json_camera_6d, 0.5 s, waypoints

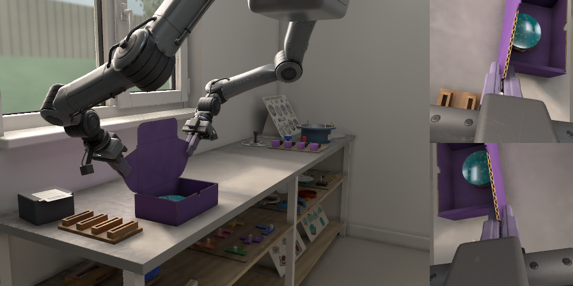R -95 30 1459, -35 80 -49, -87 -9 49, 6. L -256 76 1186, 34 60 72, 87 9 -49, 7. Base. Camera 430, 0 -99 -17
{"right": {"position": [-0.095, 0.030, 1.459], "rotation": [-0.347, -0.594, -0.726, -0.869, -0.088, 0.487], "gripper": 0.006}, "left": {"position": [-0.256, 0.076, 1.186], "rotation": [0.357, -0.795, 0.491, 0.868, 0.088, -0.488], "gripper": 0.007}, "base": [0.000, 0.000, 0.000]}

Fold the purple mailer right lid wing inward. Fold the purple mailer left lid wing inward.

{"right": {"position": [-0.085, 0.031, 1.452], "rotation": [-0.465, -0.608, -0.643, -0.750, -0.115, 0.651], "gripper": 0.004}, "left": {"position": [-0.246, 0.079, 1.182], "rotation": [0.223, -0.805, 0.550, 0.951, 0.057, -0.303], "gripper": 0.004}, "base": [0.000, 0.000, 0.000]}
